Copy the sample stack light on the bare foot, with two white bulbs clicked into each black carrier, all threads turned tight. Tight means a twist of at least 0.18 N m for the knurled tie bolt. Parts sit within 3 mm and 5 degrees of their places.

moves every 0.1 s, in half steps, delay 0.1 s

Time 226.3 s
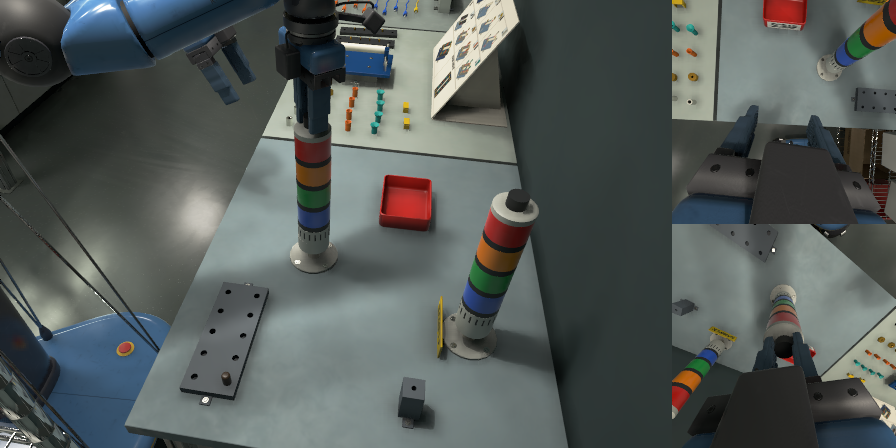C544 R494602406500600500446500584025e420559378 L460614453546588488474500403068e362599459

R500498500500500500512
hold
hold
hold
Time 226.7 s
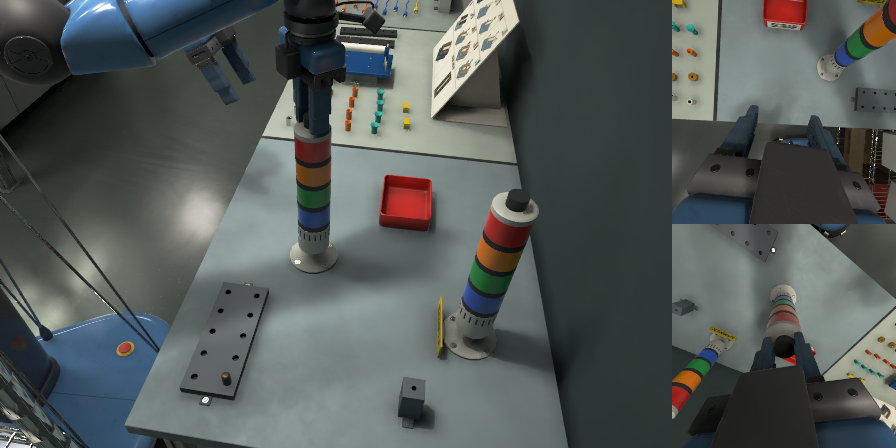C544 R494602406500600500446500584036e420559378 L460614453546588488474500403068e362599459

hold
hold
R498498499500476500500
R498498501500436500500
R500500500500408500500
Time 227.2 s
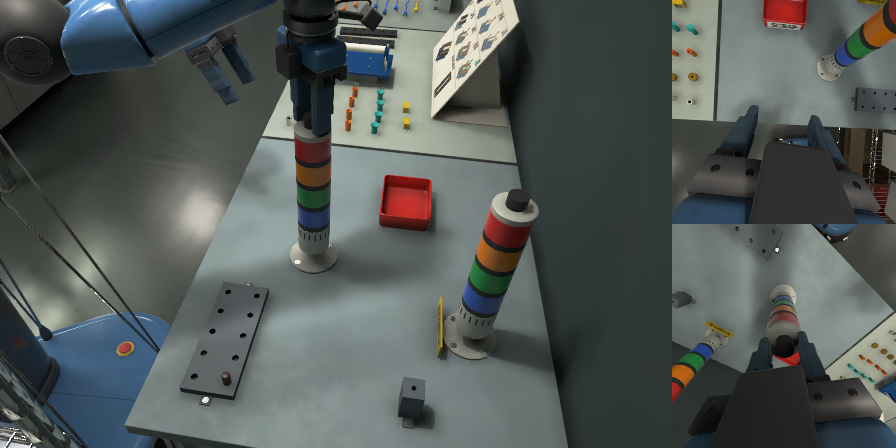C544 R494602406500600500434500575037e420559378 L460614453546588488474500403068e362599459

R500500500500400500500
R500500500500400500500
R500500500500398500500
R500498500500398500500
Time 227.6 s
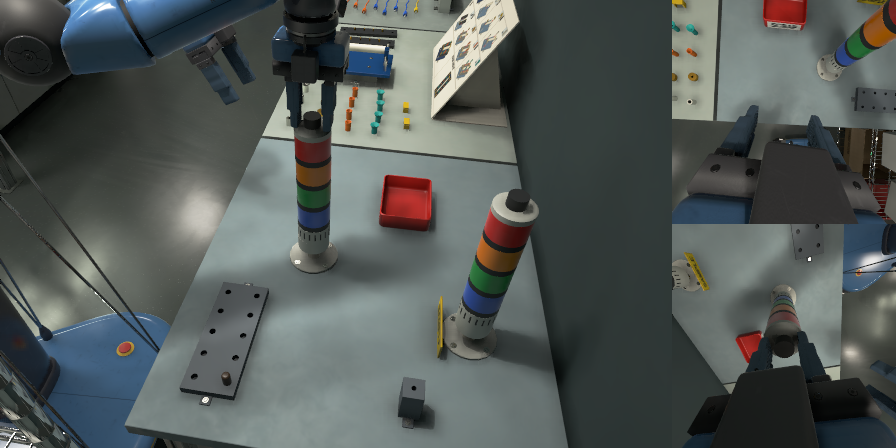C544 R494602406500600500400500508037e420559378 L460614453546588488474500403068e362599459

R500498500500400500500
R498500501500398500500
R498500499500398500500
R499500498500400500500
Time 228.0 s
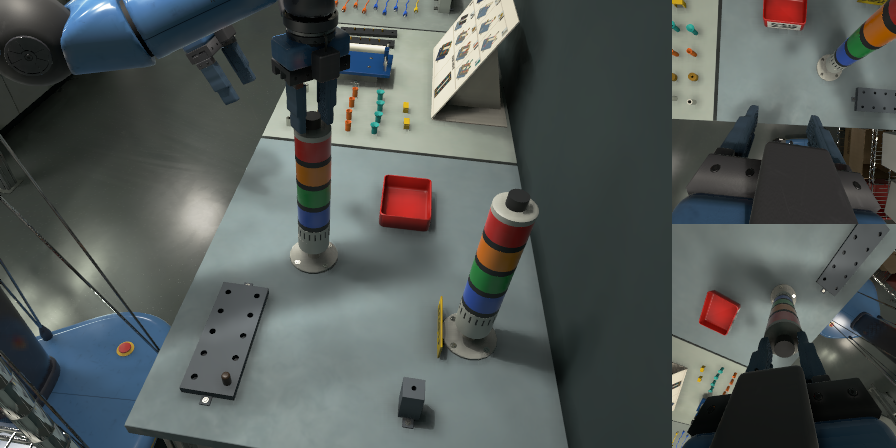C544 R494602406500600500424500435037e420559378 L460614453546588488474500403068e362599459

R500500500500400500500
R500498500500398500500
R500498500500398500500
R500500500500400500500
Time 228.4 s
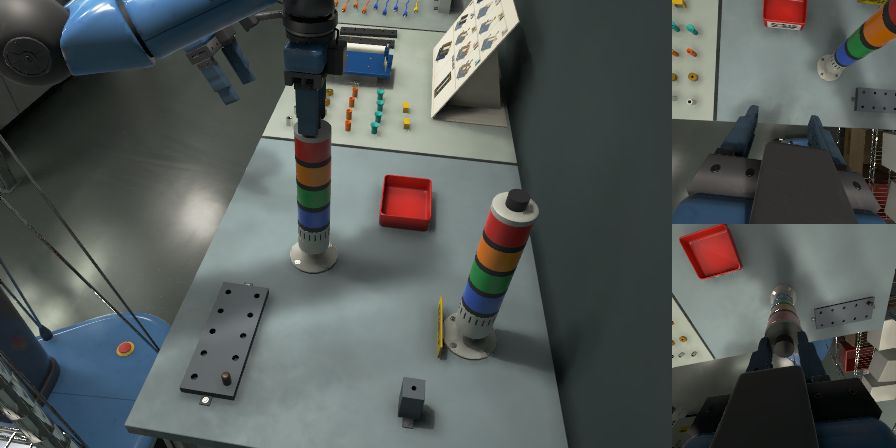C544 R494602406500600500491500400037e420559378 L460614453546588488474500403068e362599459

R500500500500398500500
R500498500500398500500
R500498500500400500500
R498500501500400500500
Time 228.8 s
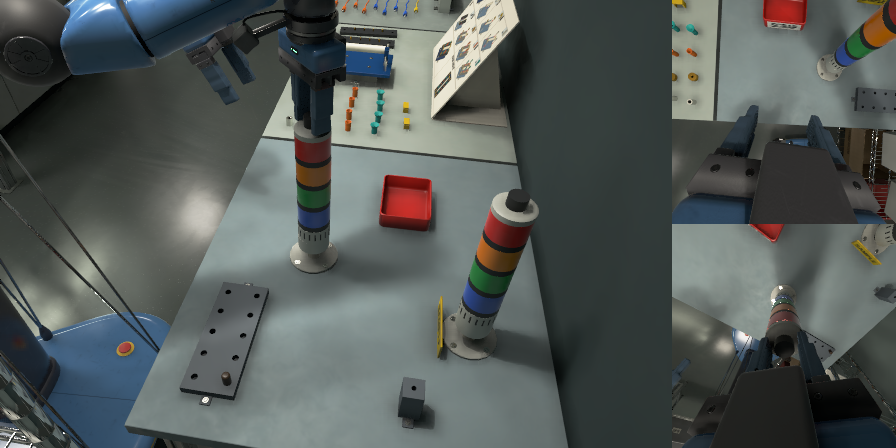C544 R494602406500600500564500423037e420559378 L460614453546588488474500403068e362599459

R498500501500398500500
R500500500500398500500
R500500500499398498500
R499498498499398498500
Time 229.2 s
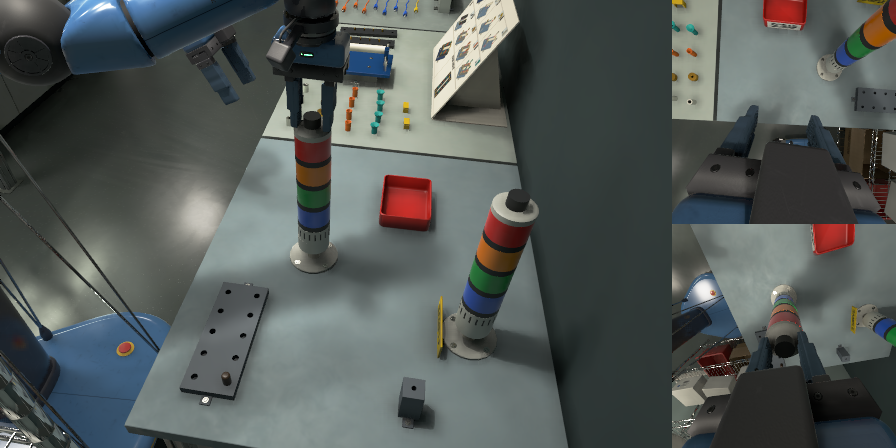C544 R494602406500600500600500490037e421559378 L460614453546588488474500403068e362599459

R498500501500400500500
R500500500500400500500
R500500500500398500500
R500498500500398500500
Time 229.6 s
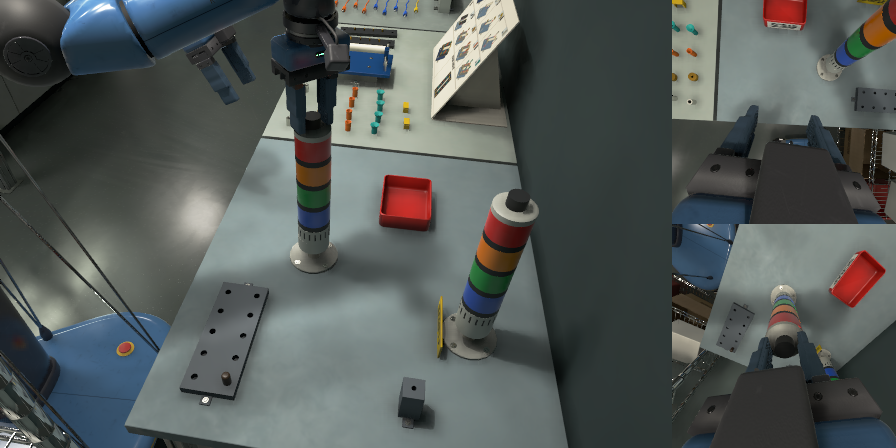C544 R494602406500600500578500563037e420559378 L460614453546588488474500403068e362599459

R500498500500400500500
R500500500500400500500
R500500500499398498500
R498498501499422498500
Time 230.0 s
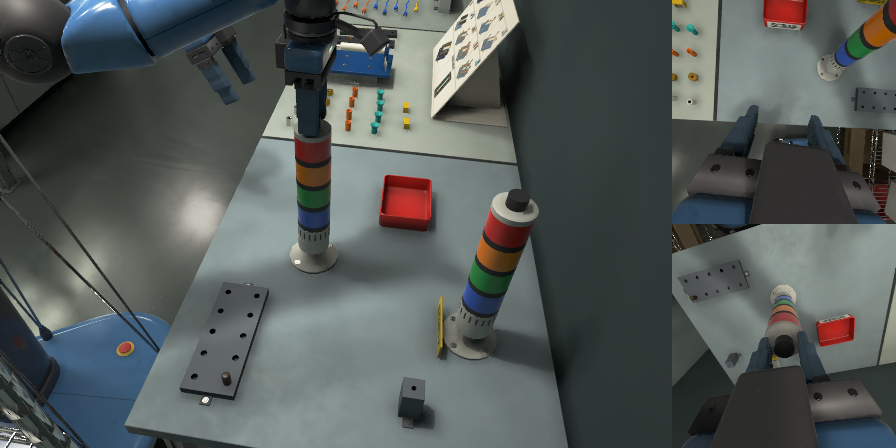C544 R494602406500600500511500599037e421559378 L460614453546588488474500403068e362599459

R498500499500464500500
hold
R500500500
hold
R500498500500500500463
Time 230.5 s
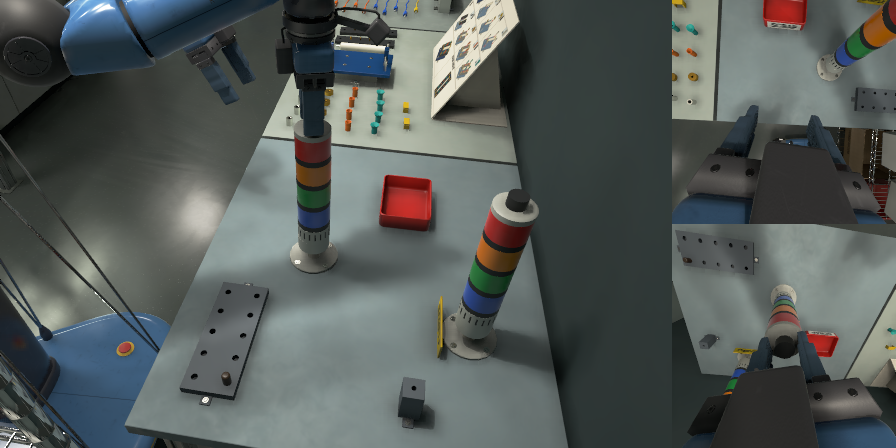C544 R494602406500600500485500599037e420559378 L460614453546588488474500403068e362599459

hold
hold
hold
hold
hold
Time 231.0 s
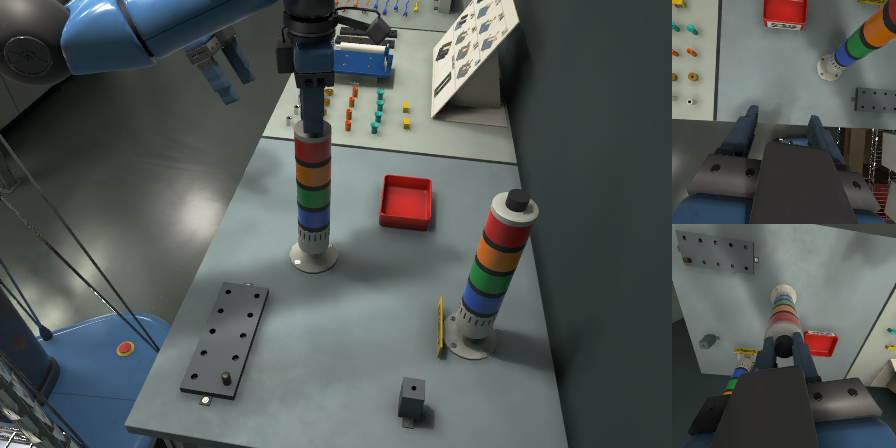C544 R494602406500600500485500599025e420559378 L460614453546588488474500403068e362599459

R500500500500524500500
R500500500500564500500
R500500500500592500500
R500500500500600500500
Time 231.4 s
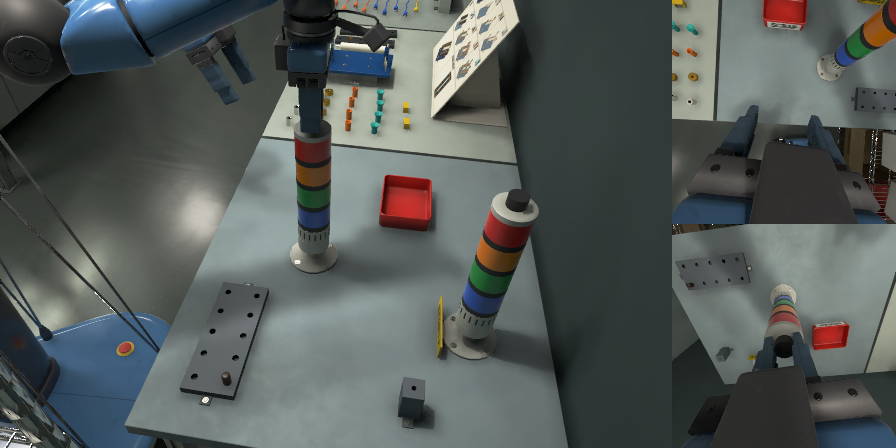C544 R494602406500600500517500599025e420559378 L460614453546588488474500403068e362599459

R500500500500602500500
R500500500500602500500
R500498500500600500500
R499498498500600500500
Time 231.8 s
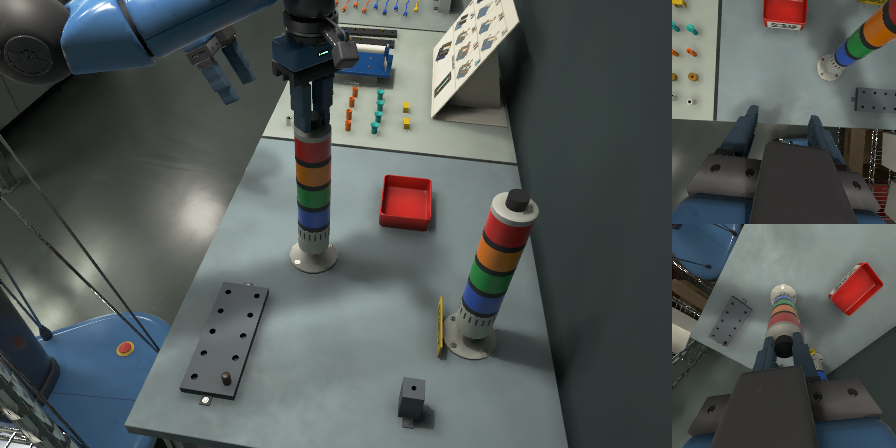C544 R494602407500600500582500558025e420559378 L460614453546588488474500403068e362599459

R499498498500602500500
R499498498500602500500
R499498498500602500500
R498498499500602500500
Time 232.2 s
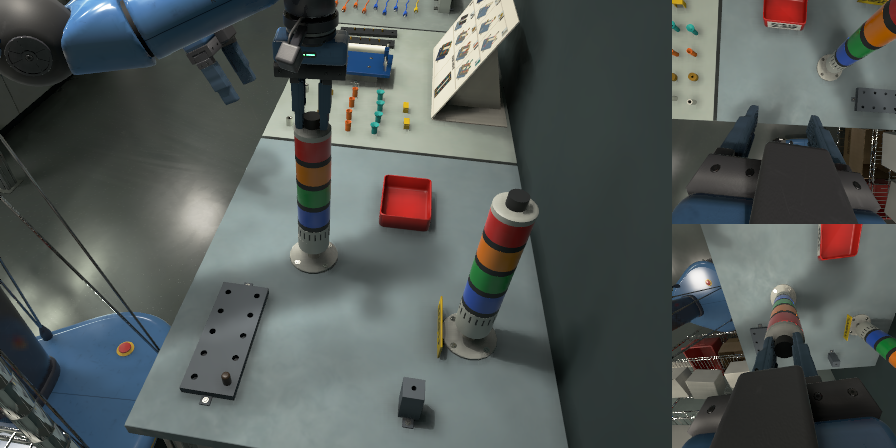C544 R494602407500600500599500484025e420559378 L460614453546588488474500403068e362599459

R498498499500600500500
R498498499500600500500
R498498499500602500500
R498498499500602500500
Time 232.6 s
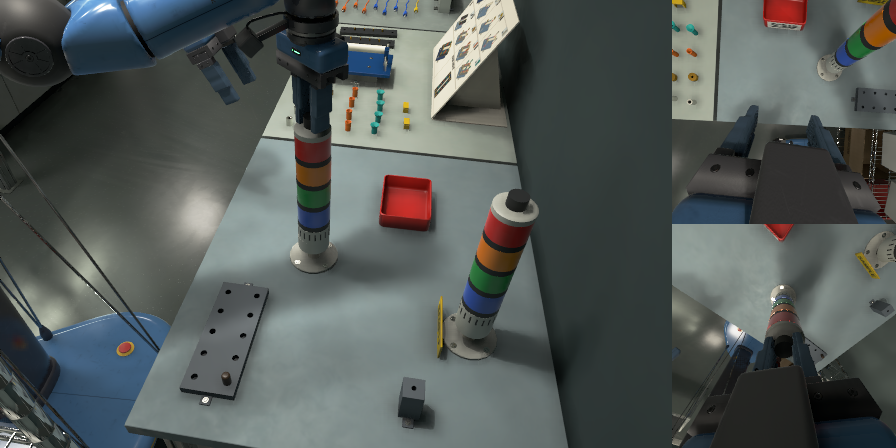C544 R494602406500600500559500419025e420559378 L460614453546588488474500403068e362599459

R498498499500602500500
R498498499500602500500
R498498501500600500500
R498498501500600500500
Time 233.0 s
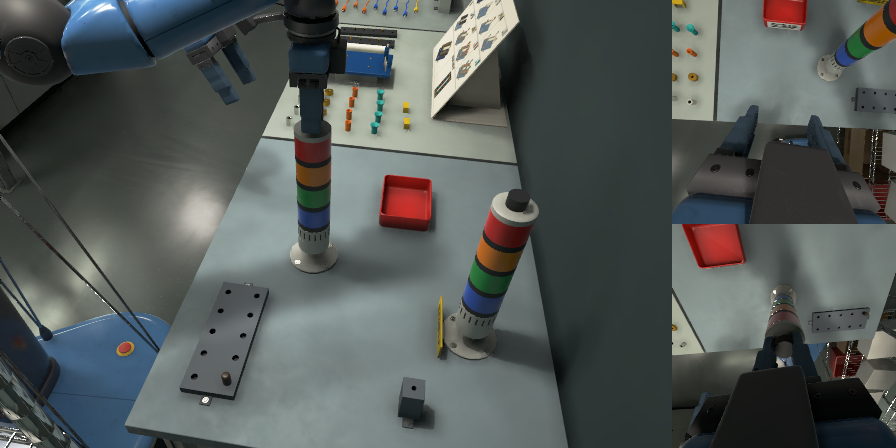C544 R494602406500600500484500401025e420559378 L460614453546588488474500403068e362599459

R498498501500602500500
R498498501500602500500
R498498501500600500500
R498498501500600500500
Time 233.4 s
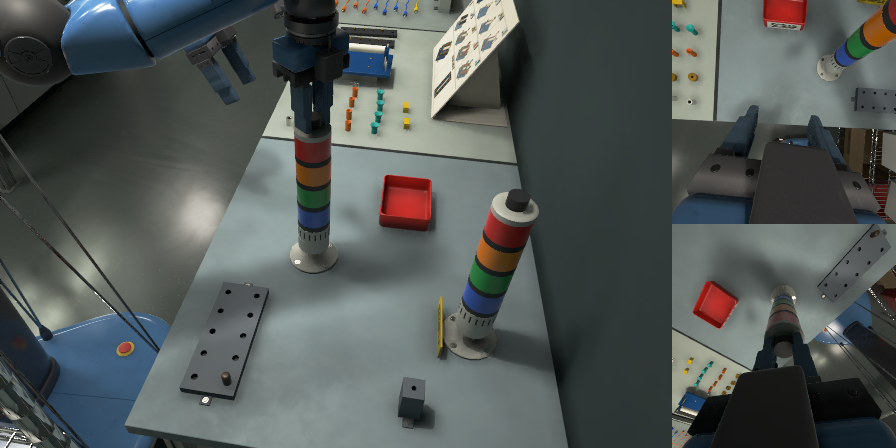C544 R494602406500600500419500441025e420559378 L460614453546588488474500403068e362599459

R498498501500602500500
R498498501500602500500
R498498501500600500500
R498498501500602500500
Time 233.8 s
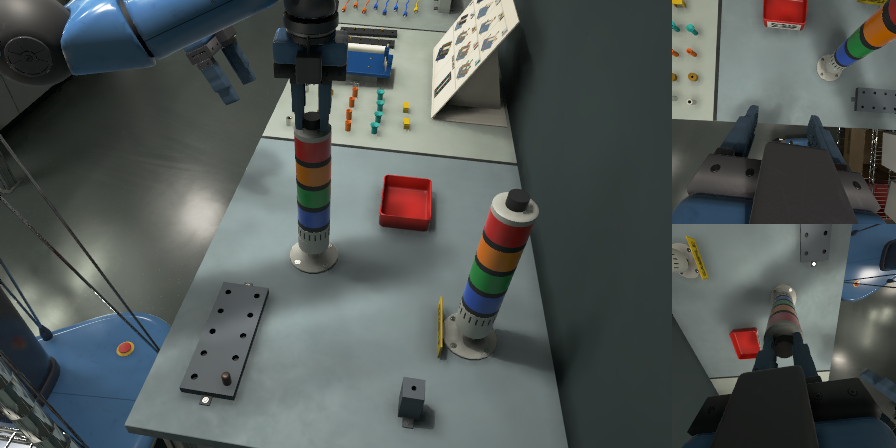C544 R494602406500600500401500515025e420559378 L460614453546588488474500403068e362599459

R498498501500602500500
R498498501500600500500
R500498500500578500500
R500498500500538500500
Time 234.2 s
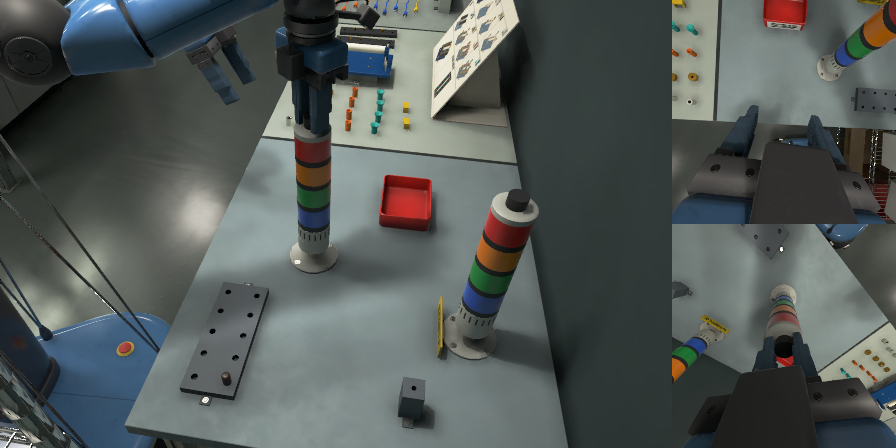C544 R494602406500600500438500578025e420559378 L460614453546588488474500403068e362599459

hold
hold
R500498500500500500512
hold
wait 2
